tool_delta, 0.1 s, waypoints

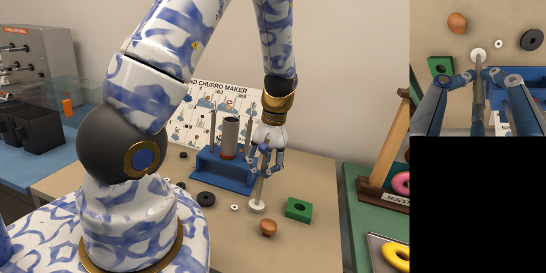R 183 375 567, 0 100 -1, -59 0 81, 8, tips 0 -11 146, 12 7 146, -10 6 146. Base. Camera 511, 2 44 90, 100 -5 0

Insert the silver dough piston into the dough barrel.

R500501455500500500492t500515492i481489488m519489487 B500500500
